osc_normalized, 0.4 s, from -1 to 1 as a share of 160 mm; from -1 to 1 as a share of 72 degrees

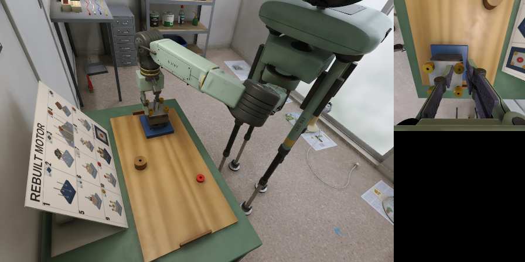R 602 -299 146, 1 0 -100, 94 -35 1, 26. Base. Camera 975 207 646, -58 -42 -69, -68 72 14

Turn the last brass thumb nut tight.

[0.002, 0.000, 0.003, 0.001, 0.000, 0.026, 0.57, 0.000, 0.000, 0.000]
